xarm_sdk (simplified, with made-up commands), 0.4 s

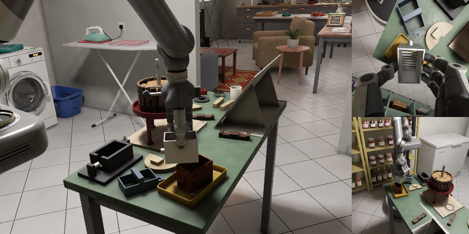R 493 -233 1085, 3 1 -100, 81 59 3, 58, tips 0 -42 176, 30 39 178, 0 39 178, -30 39 178. Base. Camera -202 -734 1495, 74 55 -38, 58 -81 -4
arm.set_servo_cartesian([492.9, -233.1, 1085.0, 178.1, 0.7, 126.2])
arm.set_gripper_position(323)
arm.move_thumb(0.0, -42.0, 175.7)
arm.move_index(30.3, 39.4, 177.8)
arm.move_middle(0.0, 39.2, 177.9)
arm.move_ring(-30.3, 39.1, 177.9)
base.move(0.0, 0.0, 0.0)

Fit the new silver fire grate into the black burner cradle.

arm.set_servo_cartesian([424.7, -139.3, 1087.3, 178.4, 0.0, 146.7])
arm.set_gripper_position(240)
arm.move_thumb(0.0, -16.6, 168.9)
arm.move_index(30.3, 25.7, 175.1)
arm.move_middle(0.0, 25.5, 175.1)
arm.move_ring(-30.3, 25.4, 175.1)
base.move(-0.2, 0.0, 0.0)
